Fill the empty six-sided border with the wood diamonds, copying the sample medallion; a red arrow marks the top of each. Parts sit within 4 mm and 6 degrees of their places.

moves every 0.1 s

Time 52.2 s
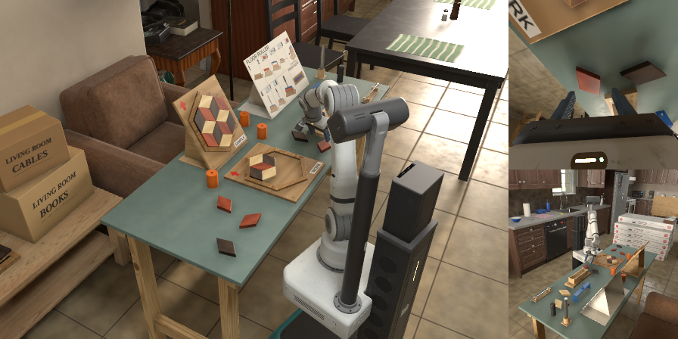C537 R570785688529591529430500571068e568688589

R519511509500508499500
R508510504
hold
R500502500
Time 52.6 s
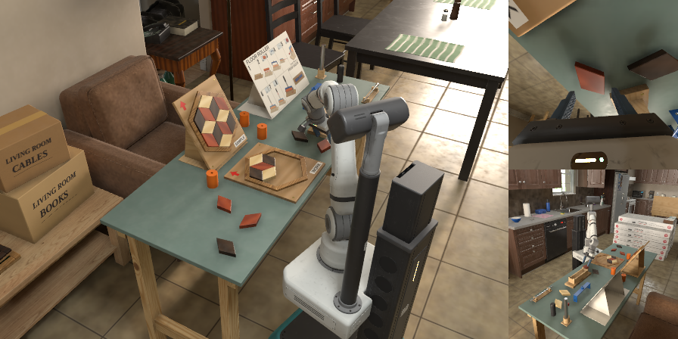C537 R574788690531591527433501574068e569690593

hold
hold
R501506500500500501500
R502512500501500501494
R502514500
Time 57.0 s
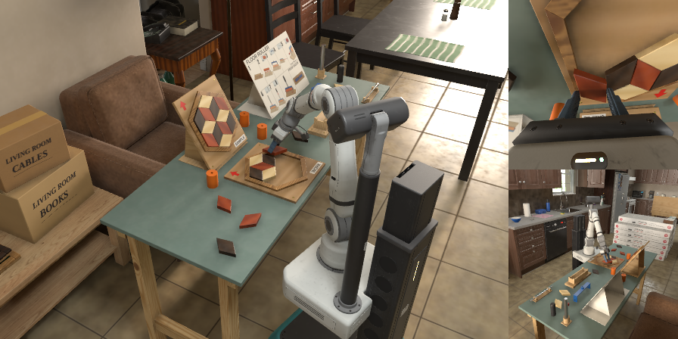C537 R518785668463591520451500413050e566686580

hold
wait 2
R500501500501500500500
R500504500
R500505500
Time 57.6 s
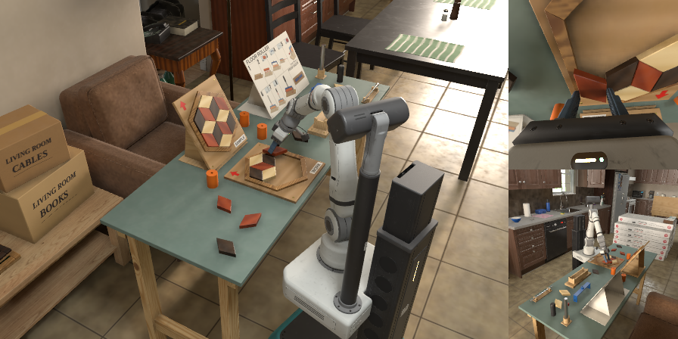C537 R518786668464591521451500413050e566686580

R500505500
R500504499
R499505499
R499505499
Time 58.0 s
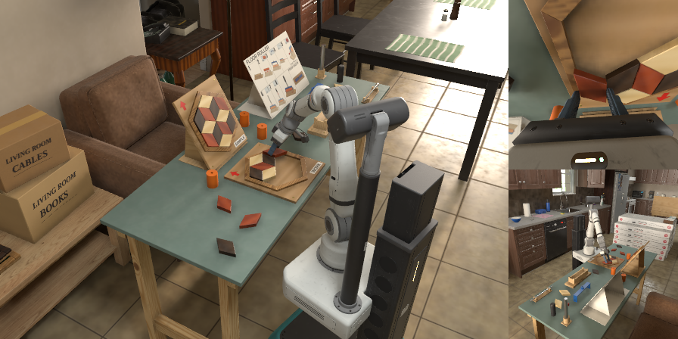C537 R518788668463591521451500413050e565686581

R500505499
R500504500
R499503501500500500510
R499501501500500500508
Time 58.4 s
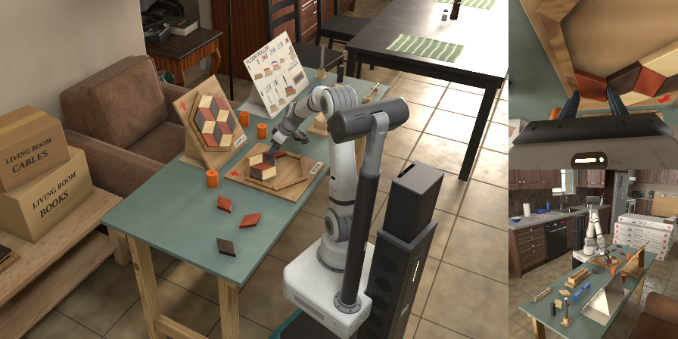C537 R517790668463591521451500413056e565686582

hold
hold
R500500500
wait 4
R500493500
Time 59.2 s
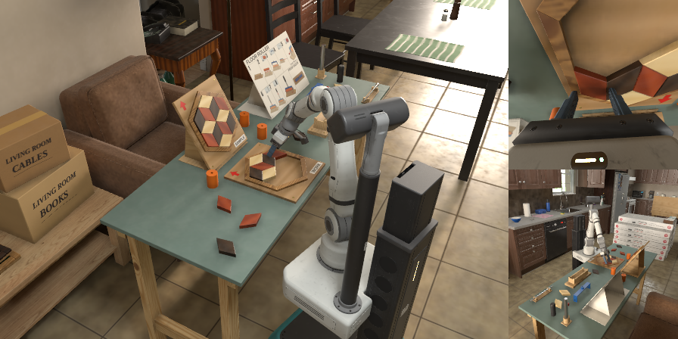C537 R517790668463591521451500413058e565686582

R500485500500500500510
R499476499500501500500
R498472499500503500500
R494476498500507501500
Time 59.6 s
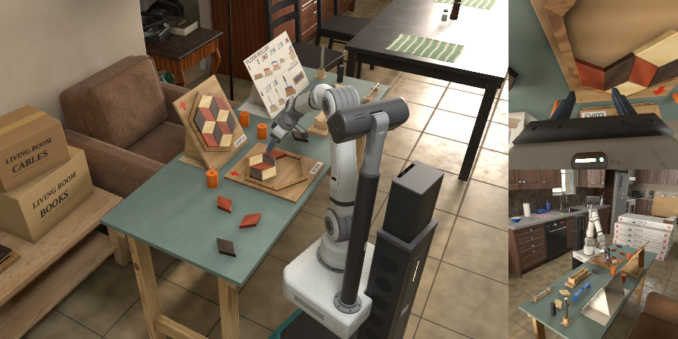C537 R517782667464591522449500414068e566685578

R491484497501511501500
R489492496501512501500
R490496496500511500500
R493499497500508500500
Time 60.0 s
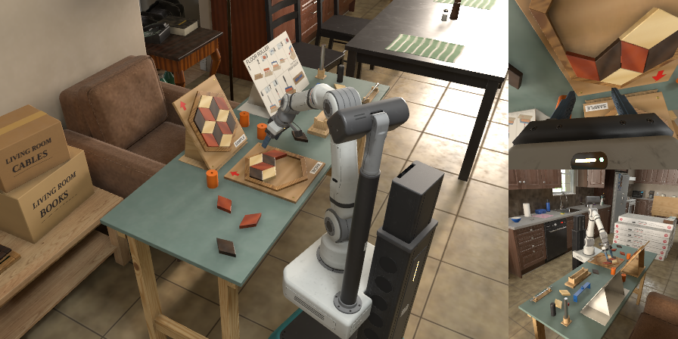C537 R513777666467590528437500423068e566684573

R495500499500505500500
R498500499500503500500
hold
hold
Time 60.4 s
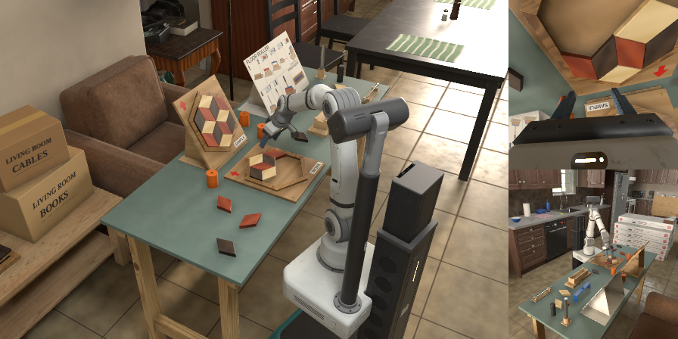C537 R512777665468590529433500426068e566684573

hold
B499500498
B497500491
B494500480
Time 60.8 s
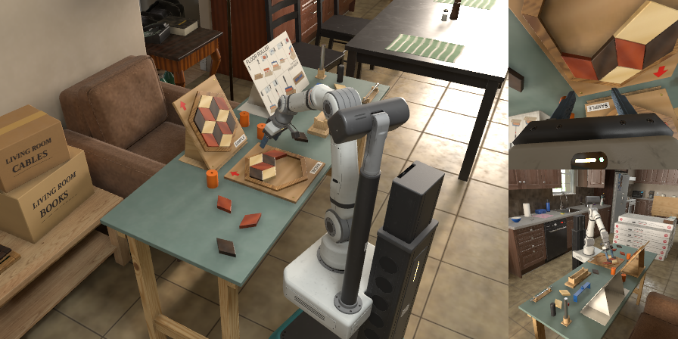C537 R513777665468590529432500426068e566684572

R501499500 B490500466
B486500452
R502500500 B482500439
B479500426
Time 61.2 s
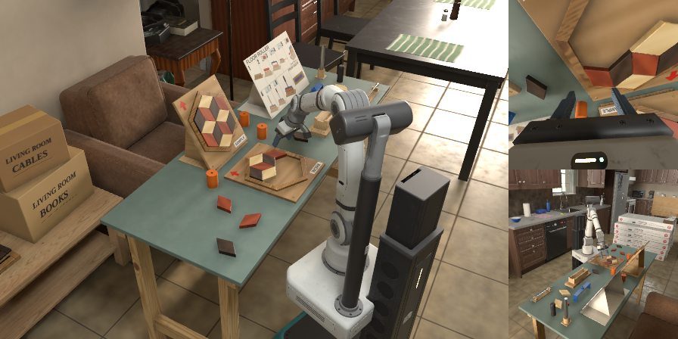C537 R528777667471590532426500433068e572684570

R501500501 B476500413
B475500401
R501500501 B473501390
B472501382
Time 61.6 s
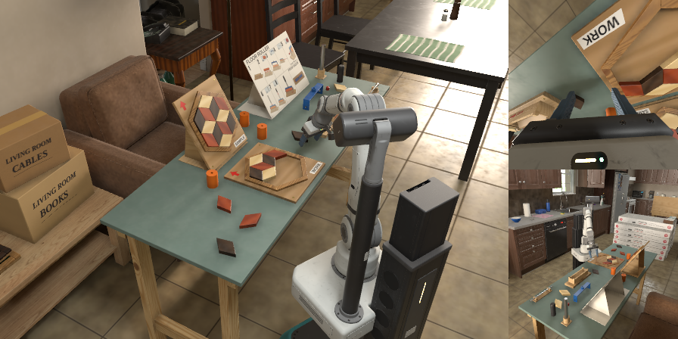C537 R557777667477590536416500446068e583684564

R501500499 B471501373
B471501367
R501501501 B470502363
B469502362
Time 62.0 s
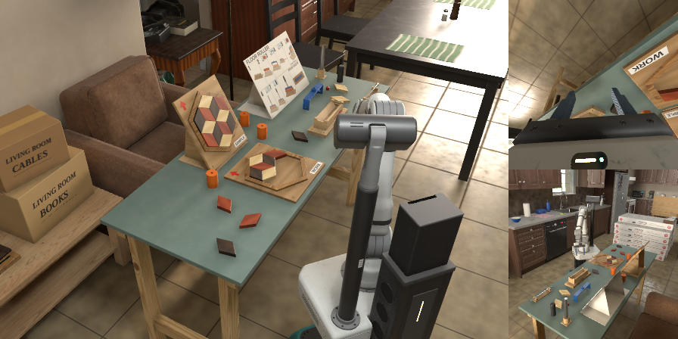C537 R594777660486590541406500466068e596684555

B471501364
B471502366
R499498498 B473501373
B475500380
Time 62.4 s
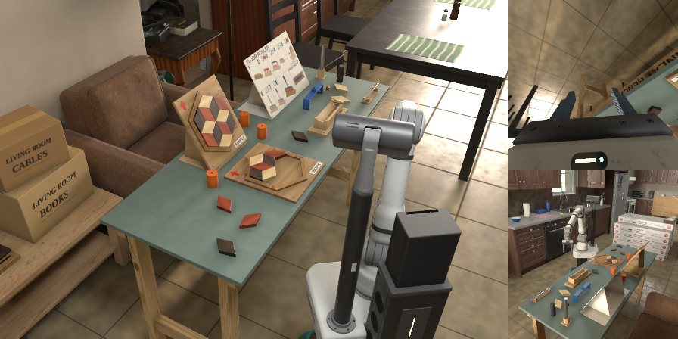C537 R630777648495590543401500489068e607684544

B477502386
B481499398
B484500412
R496499500 B485501429
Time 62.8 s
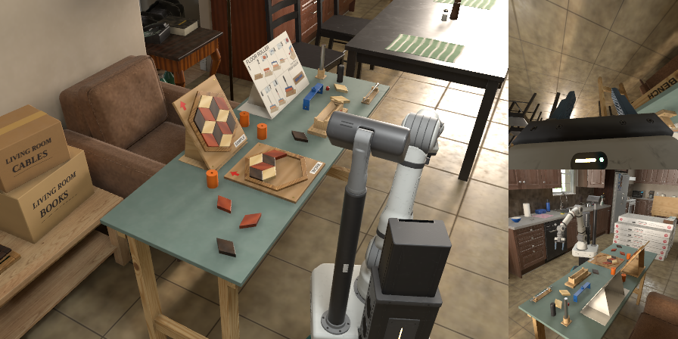C537 R654777633503590543400500507068e614684535

B490499445
R500502502 B493499460
R498499500 B498499472
B503498480
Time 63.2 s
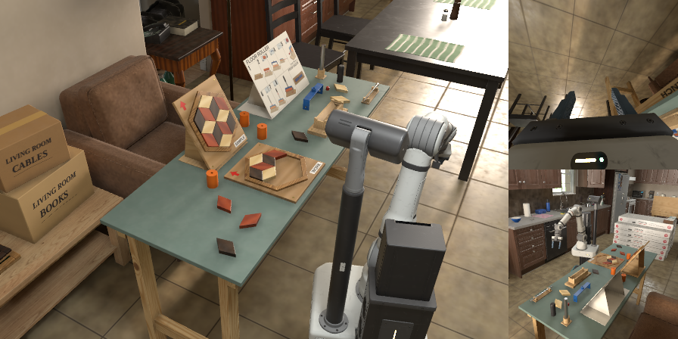C537 R664777628506590543401500514068e616684531

B510498483
B518498482
R500501501 B525498482
R499501501 B532499482
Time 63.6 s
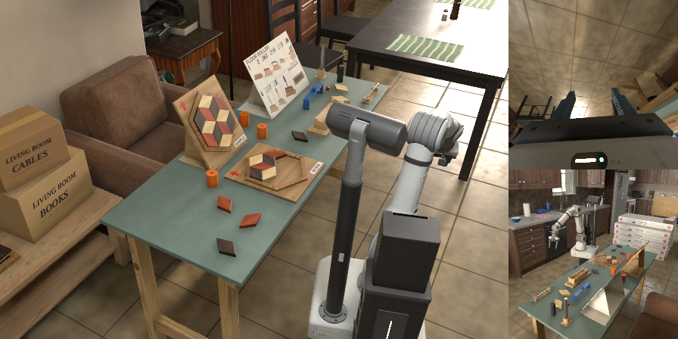C537 R672777632509590542402500520068e620684537

B538499480
B543499476
R501500500 B547498472
B551498469
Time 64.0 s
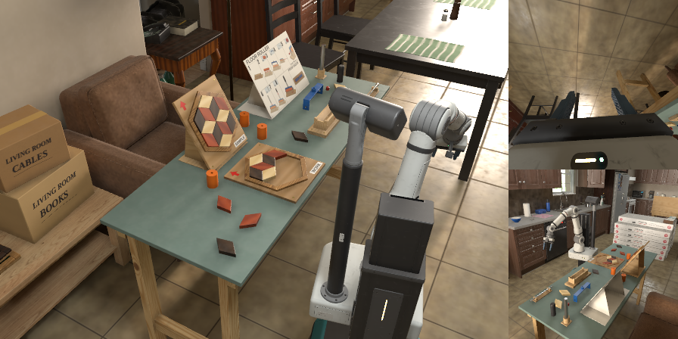C537 R686777644512590542404500527068e626684552

B555498466
B558497463
B559497460
B559497461
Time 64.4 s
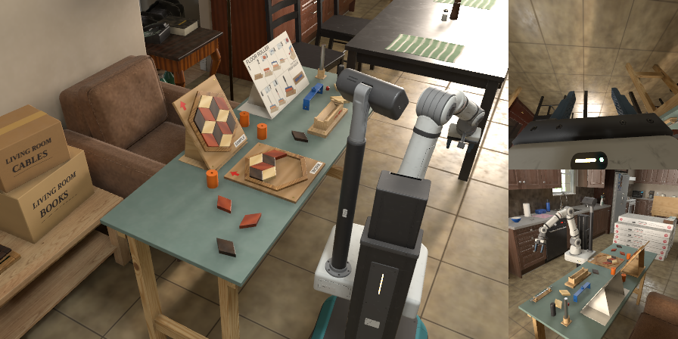C537 R705777658516590540407500536068e636684572

B559496462
B558496464
B555495465
B552495468
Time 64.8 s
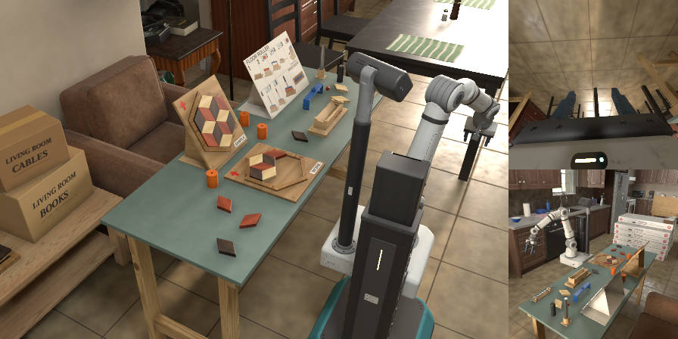C537 R726777669520590538411500546068e648684591

B549494473
B545494478
B539494482
R499499500 B533493486
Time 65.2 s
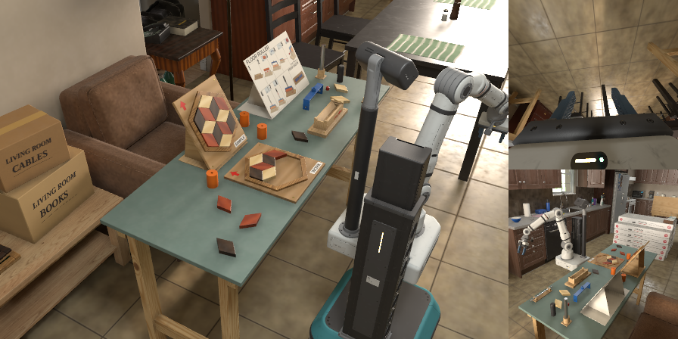C537 R743777676523590536416500554068e660684606

B527493491
B522492497
B515492501
B508492504
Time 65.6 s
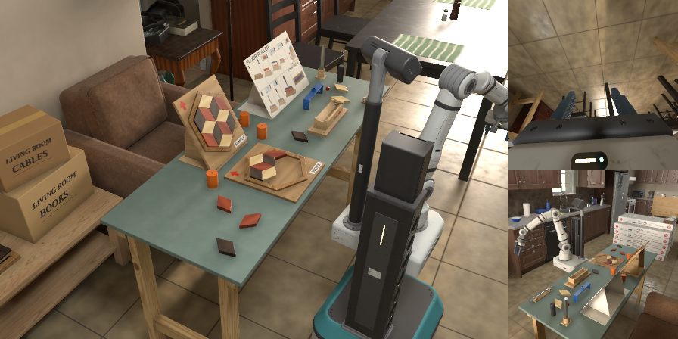C537 R750777680524590536417500556068e665684613

hold
hold
hold
hold
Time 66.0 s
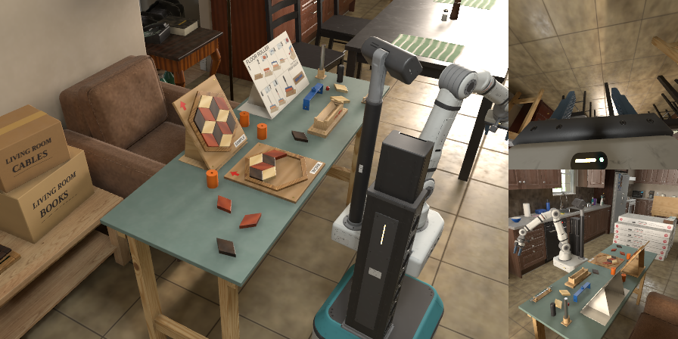C537 R749777680524590536417500556068e665684613

hold
B500500500
B501500503
B503500511
B506500522
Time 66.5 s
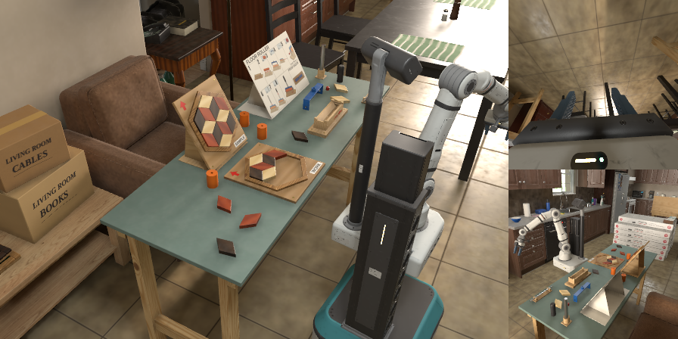C537 R749777680524590536417500555068e665684613

R500500501 B508500537
R499500501 B510501551
R499500501 B513501566
R499500501 B516502579
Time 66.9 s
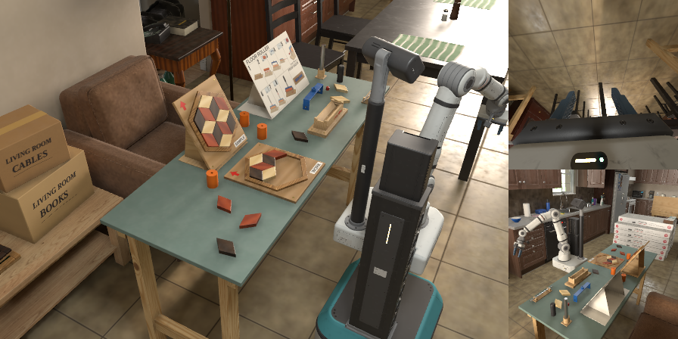C537 R744777692521590538413500549068e665684619

B518503591
R499500501 B519503603
B521505611
R499500501500499500500 B522507617
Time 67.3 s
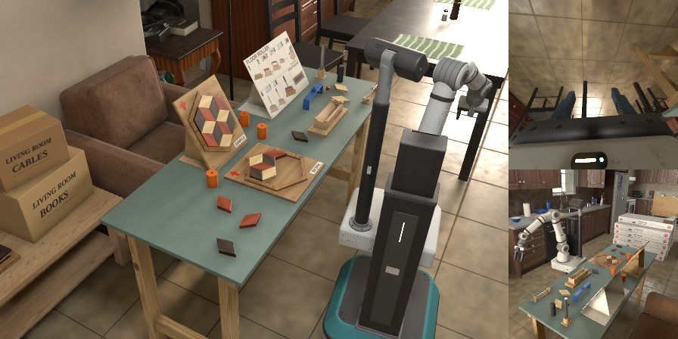C537 R727777716514590541405500532068e663684629

B523508621
B524510621
R498500501 B525512613
B521509605
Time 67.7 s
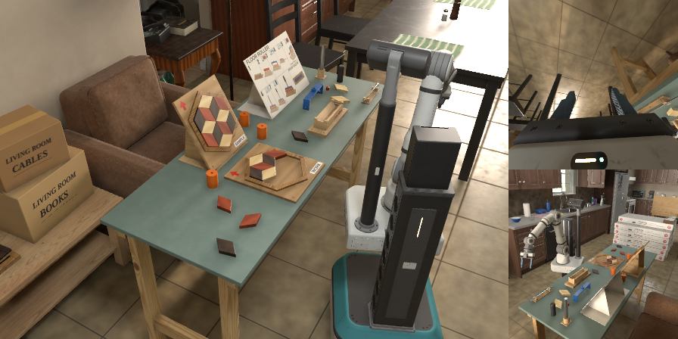C537 R693777745502590543400500503068e657684643

B520514593
B519517581
R502500499 B517516577
B519520564
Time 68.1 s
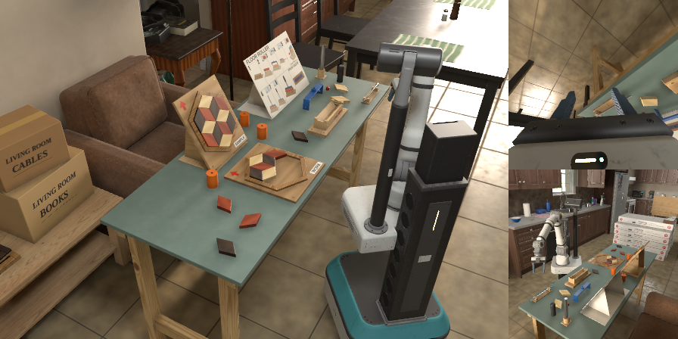C537 R660777759491590543402500479068e649684653

B517520557
R503500499 B515520549
R501500500500501500500 B513522538
B510521528
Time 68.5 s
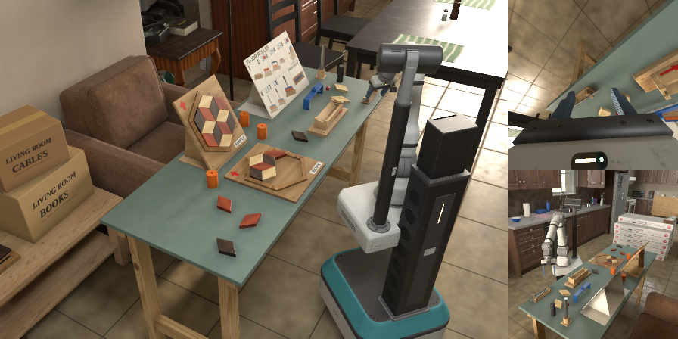C537 R637777766485590540406500465068e642684659

B507522516
B504523505
R501500500
hold
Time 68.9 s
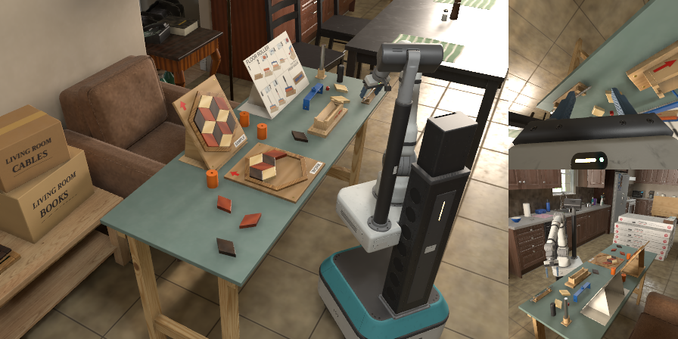C537 R632777768484590540407500462068e641684661

hold
R497494509500501500500 B500500500
R492488520500503500490
R483489539500505500500
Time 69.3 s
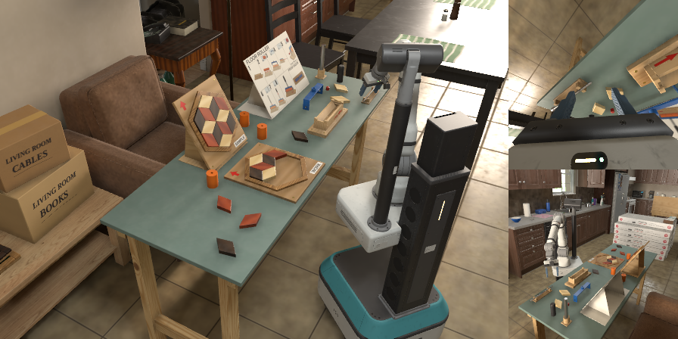C537 R631775772485590540407500464068e640684663

R477494554501508500500
R474498563501509500500
R473500565501510500500
R473502564501509500500
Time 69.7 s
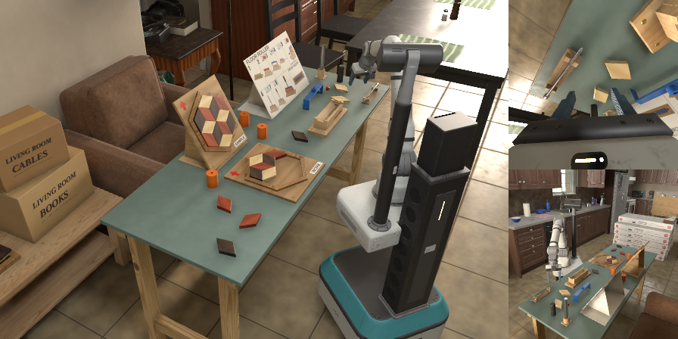C537 R621773794490590542403500475063e636691682

R473506565501509501500
R474513562502509501500
R477521557502509500500
R484528538
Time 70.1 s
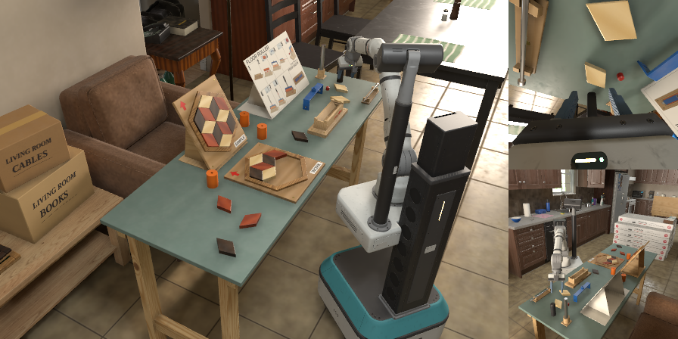C537 R610778819495590544401500488058e629707704

R492530519501503500500
R498521505
R499512501
R500505500
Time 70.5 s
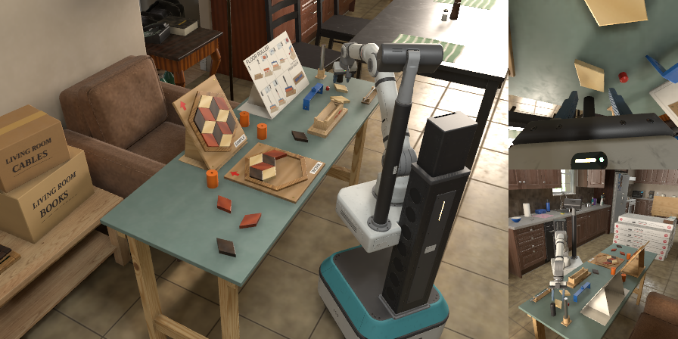C537 R607787824496590544400500490058e627713709

hold
hold
hold
R501505499
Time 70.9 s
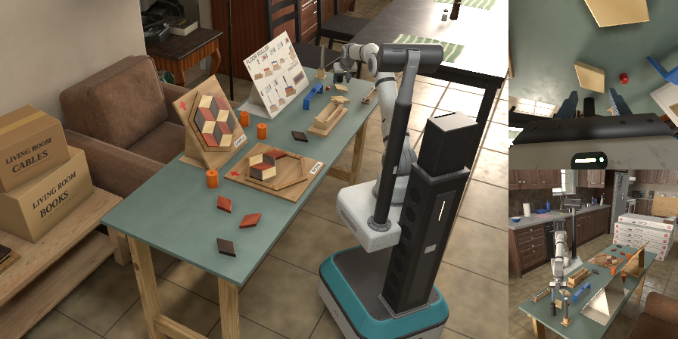C537 R608788824496589544400500490058e627713709

R501511499
R501514499
R501511499
R501507499
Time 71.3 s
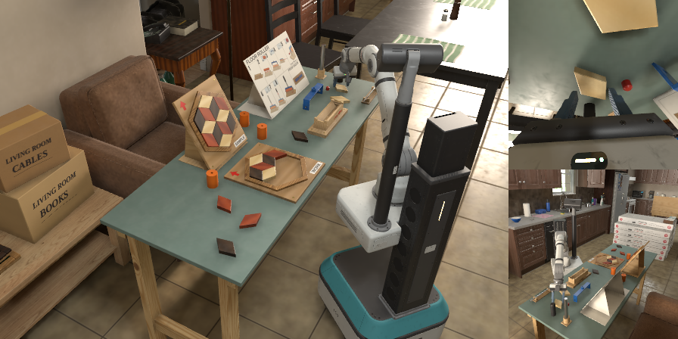C537 R608792823496589544400500490058e627713710

R500504500
R500501500
hold
R500499500500500500482
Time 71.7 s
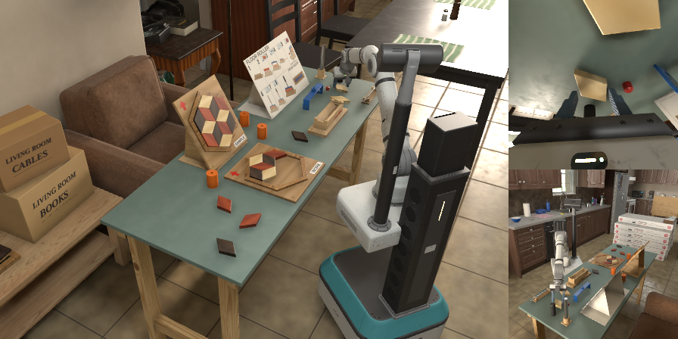C537 R608793823496590544400500490058e627714710

R500500500
hold
hold
hold
hold
